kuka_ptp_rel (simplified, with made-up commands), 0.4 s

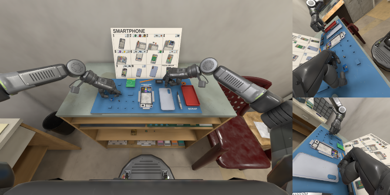R joints 65 49 -65 93 112 -51 -49, 506 -119 64, 9 33 -94, 24 91 34, 0, tips 21 45 80, 17 48 124, 6 44 75, -10 40 66, -23 39 60. L joints 95 56 -107 97 124 -52 -61, 451 199 24, 0 -2 -100, -8 100 -2, 17, tips 17 -25 106, 17 -69 108, 6 -43 74, -10 -40 66, -21 -39 60. Torso joints 291. Base. Head 0 50. Camera 89 0 494, 61 0 -79, 0 -100 0

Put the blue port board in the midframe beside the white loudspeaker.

L: PTP_REL {A1 -0.02, A2 -0.19, A3 0.01, A4 0.09, A5 -0.14, A6 0.17, A7 0.29}
L: GRIP(16.9)
